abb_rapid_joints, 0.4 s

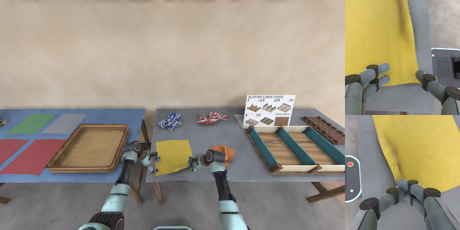R joints 1 -4 94 19 -80 2, 478 -122 49, 24 39 -89, 97 -10 22, 0, tips 0 -3 145, 12 -1 146, -12 4 147. L joints 11 -3 82 27 -92 1, 475 97 53, 0 -50 -87, -100 0 0, 44, tips 0 31 145, 12 -30 146, -12 -30 146. Torso joints 812. Base. Head 0 42. Camera 135 -1 801, 74 0 -67, 0 -100 0
T_ROB_R: MoveAbsJ [0.6,-4.2,93.9,19.4,-80.1,1.6], vmax, fine, tool0;
T_ROB_R: g_MoveTo 0.0;
T_ROB_R: Set_thumb [0.0,-3.4,145.2];
T_ROB_R: Set_index [11.5,-0.6,146.2];
T_ROB_R: Set_middle [-11.5,3.5,147.4];
T_ROB_L: MoveAbsJ [10.5,-3.4,82.0,26.6,-91.9,1.4], vmax, fine, tool0;
T_ROB_L: g_MoveTo 44.4;
T_ROB_L: Set_thumb [0.0,31.5,145.3];
T_ROB_L: Set_index [11.5,-30.2,146.4];
T_ROB_L: Set_middle [-11.5,-29.9,146.4];
Set_torso [811.9];
Set_base [0.0,0.0,0.0];
Set_head [0.0,41.9];

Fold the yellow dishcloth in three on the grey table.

T_ROB_R: MoveAbsJ [6.1,-4.3,87.8,19.3,-79.2,1.7], vmax, fine, tool0;
T_ROB_R: Set_thumb [0.0,10.2,137.9];
T_ROB_R: Set_index [11.5,-10.6,140.7];
T_ROB_R: Set_middle [-11.5,-10.2,141.0];
T_ROB_L: MoveAbsJ [16.4,-2.8,74.2,27.2,-89.9,0.7], vmax, fine, tool0;
T_ROB_L: g_MoveTo 44.8;
T_ROB_L: Set_thumb [0.0,31.8,145.4];
T_ROB_L: Set_index [11.5,-30.3,146.3];
T_ROB_L: Set_middle [-11.5,-29.6,146.7];
Set_base [-29.1,-1.5,0.0];
